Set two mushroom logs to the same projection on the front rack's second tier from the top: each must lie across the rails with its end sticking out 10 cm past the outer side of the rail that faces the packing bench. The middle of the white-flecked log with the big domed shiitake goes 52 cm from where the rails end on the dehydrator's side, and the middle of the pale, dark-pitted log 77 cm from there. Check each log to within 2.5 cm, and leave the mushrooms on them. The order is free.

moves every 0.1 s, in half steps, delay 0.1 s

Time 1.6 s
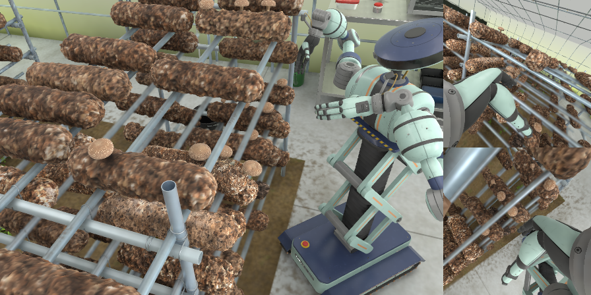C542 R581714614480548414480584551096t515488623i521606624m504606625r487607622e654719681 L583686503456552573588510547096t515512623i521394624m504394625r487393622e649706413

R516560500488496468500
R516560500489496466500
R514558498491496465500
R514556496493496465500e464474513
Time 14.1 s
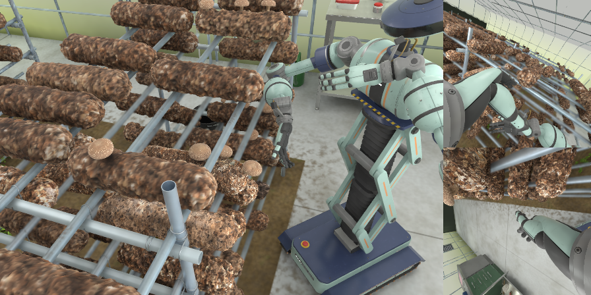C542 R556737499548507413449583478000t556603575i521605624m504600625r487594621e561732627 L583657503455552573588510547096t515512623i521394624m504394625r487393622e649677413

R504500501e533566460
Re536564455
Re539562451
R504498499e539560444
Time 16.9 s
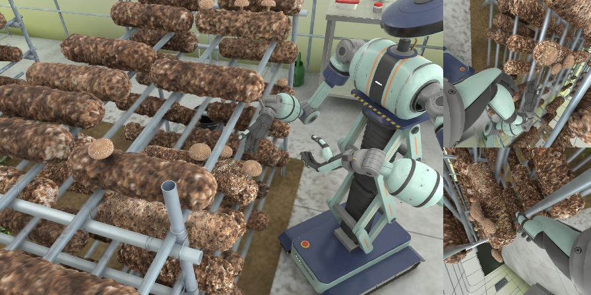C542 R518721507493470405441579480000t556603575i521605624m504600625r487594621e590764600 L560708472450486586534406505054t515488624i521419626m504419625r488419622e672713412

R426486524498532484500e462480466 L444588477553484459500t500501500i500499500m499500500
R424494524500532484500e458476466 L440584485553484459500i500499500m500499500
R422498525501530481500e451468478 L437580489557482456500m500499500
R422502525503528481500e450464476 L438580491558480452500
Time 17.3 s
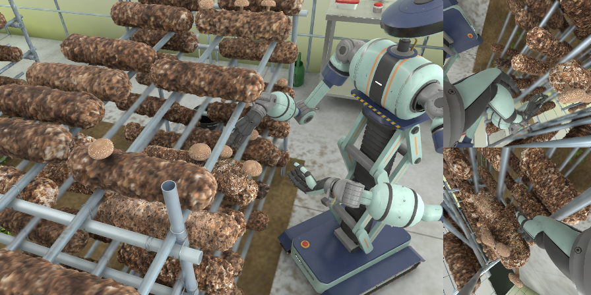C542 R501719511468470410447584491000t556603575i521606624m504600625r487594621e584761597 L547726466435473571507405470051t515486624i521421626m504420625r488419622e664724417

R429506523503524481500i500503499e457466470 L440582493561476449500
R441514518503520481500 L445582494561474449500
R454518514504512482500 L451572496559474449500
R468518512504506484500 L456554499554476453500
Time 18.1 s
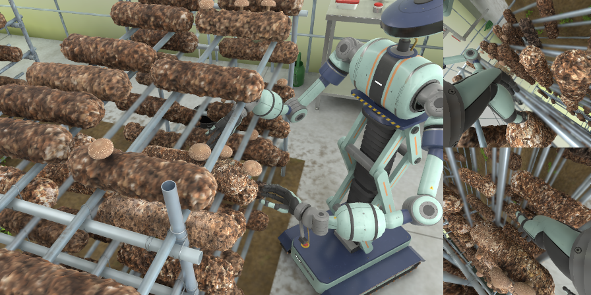C542 R480724517445484418466594504000t556603575i521608623m504600625r487594621e574754592 L522753463404489527479463410052t515486624i521420626m504419625r488419622e647737431

hold
L506496500500500500500
hold
L502498501
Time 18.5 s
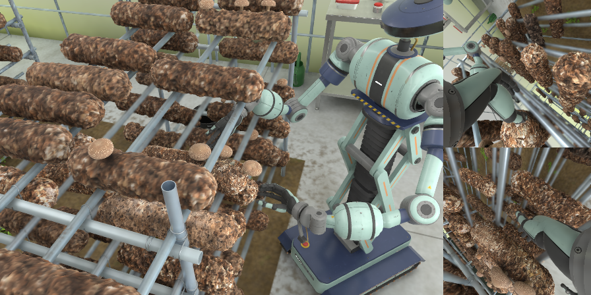C542 R480724517445484418466594504000t556603575i521608623m504600625r487594621e574754592 L521754463403492525479467408052t515486624i521420626m504419625r488419622e646737431

hold
L501496502
L491494504
L477494508
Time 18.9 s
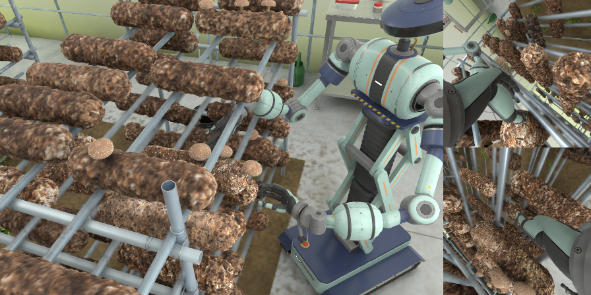C542 R480724517445484418466594504000t556603575i521608623m504600625r487594621e574754592 L521754463403492525479468408052t515486624i521420626m504419625r488419622e646737431

L458494513
L446492516
L439490518500500500500
L441488518
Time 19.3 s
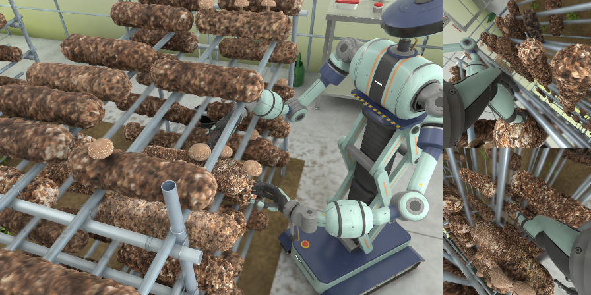C542 R480724517445484418466594504000t556603575i521608623m504600625r487594621e574754592 L513753465404491525479467408052t515486624i521420626m504419625r488419622e637736435

L452480515500500500500
L466472513
L481466507
L493460504
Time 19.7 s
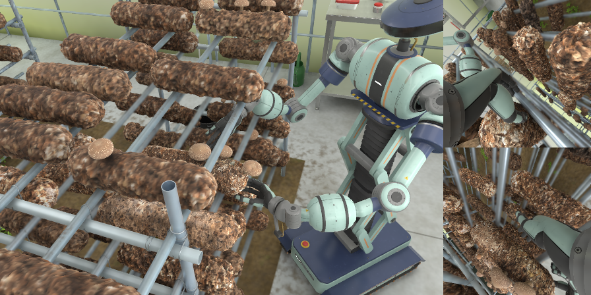C542 R480724517445484418466594504000t556603575i521608623m504600625r487594621e574754592 L501750468404491526478468408052t515486624i521420626m504419625r488419622e625732442

L501454502
L501446502t494501500
L501444504t490502500r499504500
L503450505t488502500
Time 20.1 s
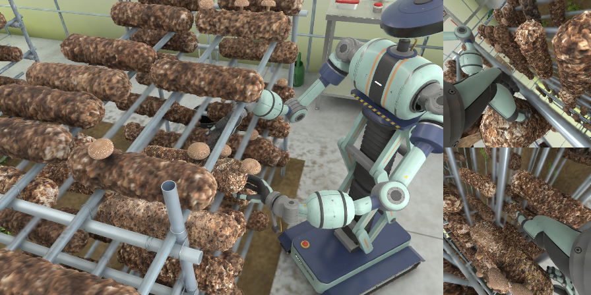C542 R480724517445484418466594504000t556603575i521608623m504600625r487594621e574754592 L500743467404492525478468408051t523485624i521420626m504419625r488416622e624729440

L503456505t487502500r499505500
L505466503t485501499
L504478501t485501499r500506500
Lt484501499
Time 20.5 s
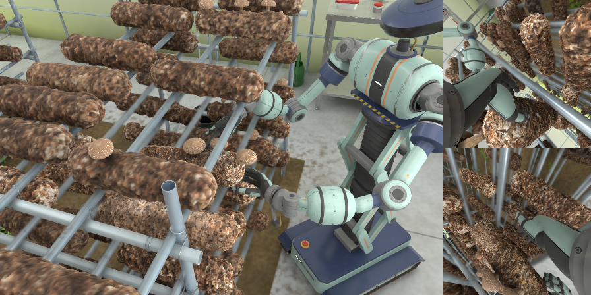C542 R480724517445484418466594504000t556603575i521608623m504600625r487594621e574754592 L499736468404492525478468408052t521486625i521420626m504419625r487417622e624726438

L507490502t485500499r500507499
Lt486499498r500507499
R502498501 Lt493498499i500501500m500501500r500503500
R496502491502502499500 Lt500492499i500504499m500502499r500502500
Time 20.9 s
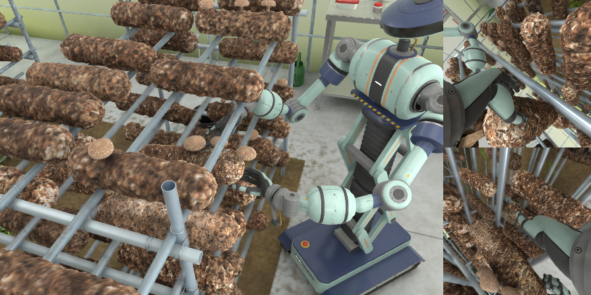C542 R480724517445484418466594504000t556603575i521608623m504600625r487594621e574754592 L499736468404492525478468408055t514490625i521420626m504419625r488417622e624726438

R488506476505502497500 Lt502491500r500501500
R479512458509500494500 Li500503500m500502500r499501500
R468518448511500493500 Lt497493500i500503500m500503500r499501500
R463522446511500495500 Lm500504500
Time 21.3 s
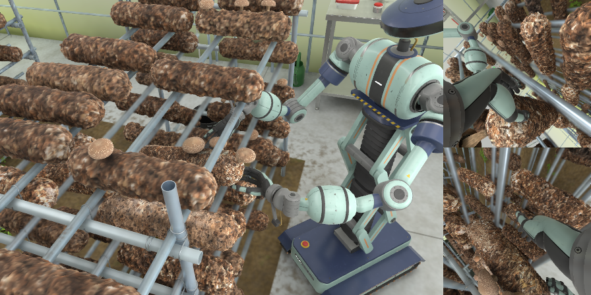C542 R476726512445488418468594508000t556603575i521609623m504600625r487594621e572751588 L500735468404492525479468408048t522485624i521424625m504419625r488415622e625726438

R461522446509500496500e462446448 Lt494497500r500501500
R462518450 Lt493499499i500499500r500501500
R463514454500502500500 Lt493500500
R467512459496502501500 Lm500504500r500500499
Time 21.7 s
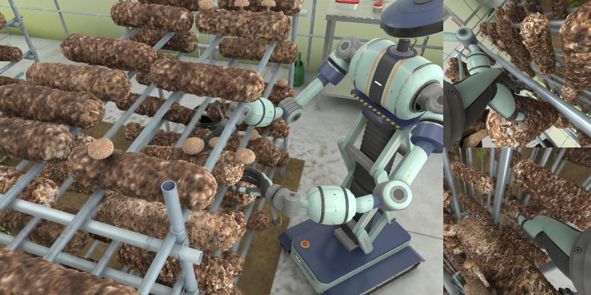C542 R467731500445495417471595513000t556603575i521608623m504600625r487594621e566743579 L499736468404492525479468408046t522483625i521426625m504419626r488413622e624726438

R470508462494502502500 Lt493501500i500499501
R474502465493500504500
R479496468493500504500 Li500499500r500501501
R483492473491502504500
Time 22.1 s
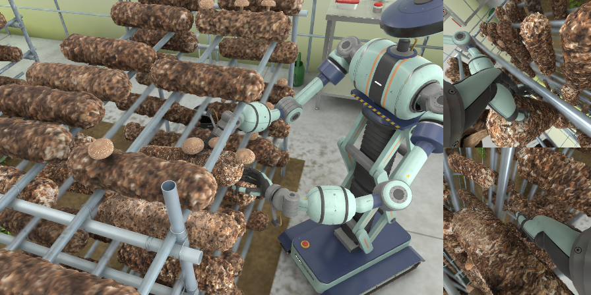C542 R459734490444490418469595509000t556603575i521609623m504600625r487594621e563735569 L499736468404492525478468408048t522484624i521424626m505419626r488413621e624726438

R488488476489502505500 Lt493501500
R493484479487500505500 Lr499500500
R496480485487500505500 Lt493501500
R501478489487502507500
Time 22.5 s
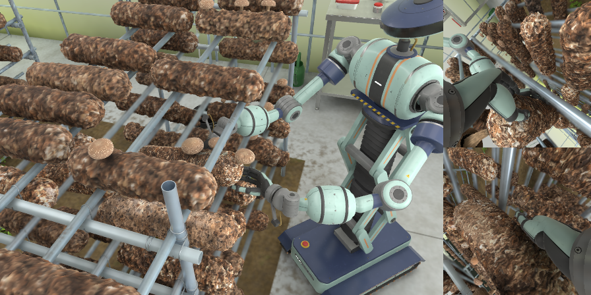C542 R455732485444483419467594503000t556603575i521609623m504600625r487594621e562731566 L499736468404492525478468408049t522485624i521423625m505419626r488413622e624726438

R506470492490502511500i501498501
R509464494495500512500i501494503 Lm499503499r501500500
R509456494497498513500i502488505m500497500
R509448496498498515500m501494500r501500500
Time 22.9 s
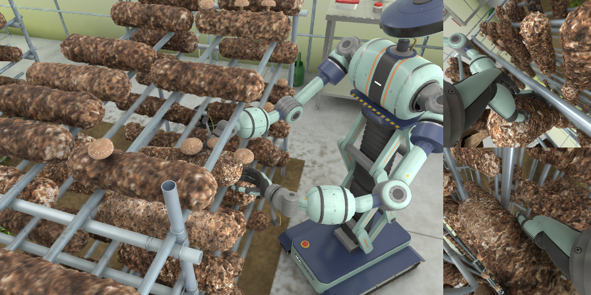C542 R454731483444476421463593498000t556603575i521615620m504603625r487594621e563731564 L499735468404492525478468408049t521486625i521423625m505420626r487413622e624726438

R512446499498500517500m501490501r501498501 Li500497500m500499500
R515456502499500513500m502487501r502497501 Lt495501500r500506500
R515464502501500510500i500489504m502486501r502496501 Li500497500
Rm502486501r501496500 Lt494502500
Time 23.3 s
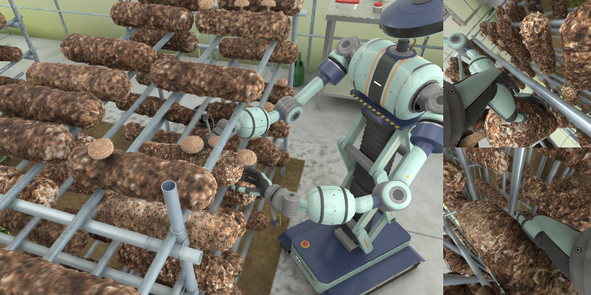C542 R454725482446471421455589497000t556603575i523611622m504601625r488594622e563731564 L499735468404492525479468408049t519485624i521421625m504421625r488414622e625726438

Lt494501500r499504500
Rm500490500r498500499 Lt494500500r499504500
Rm500493500r497502499 Lr499504500
Rm499496499r498503499 Lt496499499r499505500
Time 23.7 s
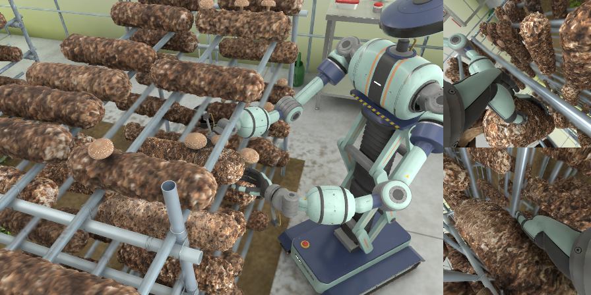C542 R453724482447470421454589498000t556603575i522609623m505597626r488591622e563731564 L499736468404492526478468408053t515488625i521420625m504420625r488417622e624726438

Rm499498499r500502500
R516480514501502502500m499499499 L509490512500504500500t496498499r500505500
R522480527501506502500m499499500 L511490520500506500500r500505500
R525482539501510502500m500498501e501508510 L511488528499510502500r500505499
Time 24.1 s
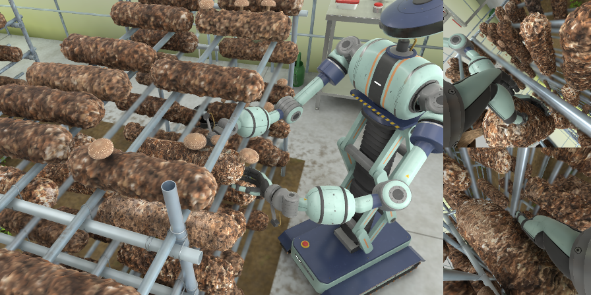C542 R454724484446470422454589498000t556603575i522610622m503601624r487594621e564734565 L499736469404492527477468408053t516488624i521420625m504420625r487419622e624726438

R527480547501512502500m502496501r501499501 L513488536499512502500t495498500r500503499
R531480556501514504500m503492502r502497501 L515488544498514501500t495498500
R536480567499516504500m504489502r502495501 L519488551498516501500r501500500
R541480576499518502500m503488502r502494501 L521488557498520501500r501499500
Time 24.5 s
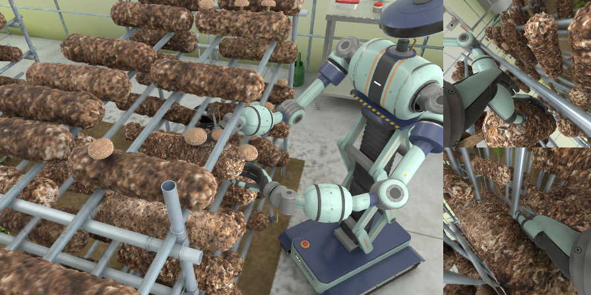C542 R457723493440471426454589502000t556603575i522611622m504603625r488596622e567740569 L500735474406492534471468410052t515487624i521420625m504420625r487422621e623726439

R543480586501520502500m502486501r500494500 L521488565498522501500t496498500
R544482590501520502500m500485500r499494500e524532523 L521490571498520501500r500500501
R543482592499520502500m498487500r498495499e523530525 L522490575498518501500t498497500r499500501
R545482592499518502500i500491503m497488500r497498499e523528525 L522492577500518500500
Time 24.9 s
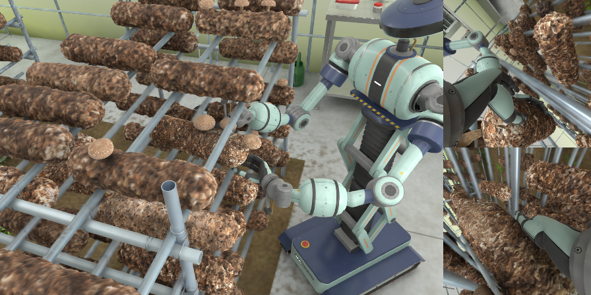C542 R464722512429471436455589510000t556603575i523609623m506599626r488591622e577753576 L504734488413492548457468416052t513487624i521420625m504420625r488419621e619725443

R544484590499516502500m497490499r497501499e523526525 L522492577500518500500t499498500r499502500
R546486589499516502500i500491503m497491499r498504500e524522527 L523494579500516500500t500498500r499503500
R545486592501514502500m499492499r501506500e522520529 L525492580500514500500
R545486592501512502500m501493500r502504501e521518532 L526494582500512500500r499504500
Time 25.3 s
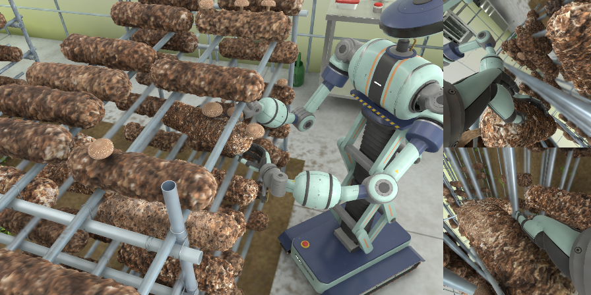C542 R470722529423470444456589514000t556603575i523609623m502599625r485593621e583758582 L507734501418491557448468421051t513486624i521420625m504420625r488417622e617726446

R544488590501512502500m504493501r502500500e517518535 L528496584498512501500t499498500r500504500
R544488590501512502500m506492501r501498500e518516539 L528496584498512501500
R542488590501510502500m507491502e518514539 L529494586500510500500r500504500
R543488592501510502500m506489502e517510543 L531494587500508500500
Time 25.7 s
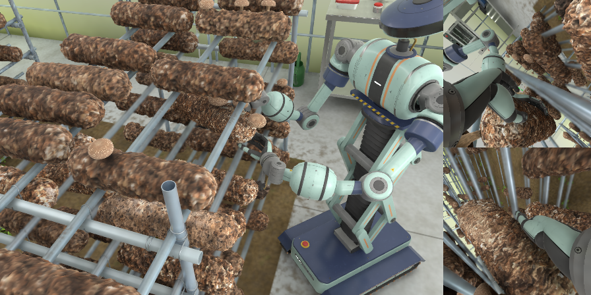C542 R478722548418471450457589518000t556603575i523610622m504601625r487595621e589764591 L511734517423492564442468425051t516486625i521420625m504420625r487418622e615728450

R543490592501508502500m504488502r500499500e518510545 L533494586498508501500t497498499
R541488593501508504500i500490504m501486501e517508549 L535494586499508502500t496498499
R541488593501506504500i501489504m498485500 L535494586500506500500r500504499
R540490591501506502500m496486500e520506538 L537496587500504500500
